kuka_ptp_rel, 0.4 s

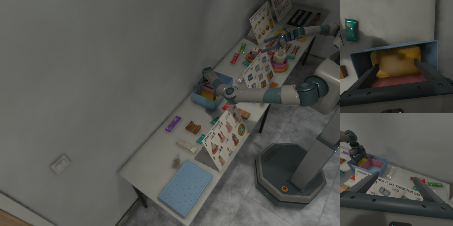R joints 69 59 -70 129 -135 57 48, 649 -187 377, 71 41 -57, 49 -87 0, 128. L joints 63 25 -63 49 -118 84 126, 761 313 82, 0 0 -100, 96 29 0, 128. Torso joints 807. Base. Camera -259 1303 1560, 56 -33 -76, -60 -79 -10

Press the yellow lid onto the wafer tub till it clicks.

R: PTP_REL {A1 0.01, A2 -0.05, A3 -0.01, A4 -0.08, A5 0.03, A6 -0.01, A7 -0.04}
L: PTP_REL {A1 -0.37, A2 -0.48, A3 -0.12, A4 -1.50, A5 -0.08, A6 -1.05, A7 -0.83}
